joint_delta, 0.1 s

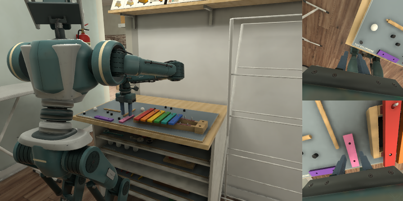R joints 76 43 -98 125 -108 82 96, 328 -134 48, -1 0 -100, -20 -98 0, 40. L joints 73 59 -78 135 -98 94 -106, 318 202 129, 0 0 -100, 0 -100 0, 28. Torso joints 352. Base. Camera -698 -621 460, 91 30 -29, 30 -95 -2

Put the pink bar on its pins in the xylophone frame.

R482495490488477487499500 B500500500
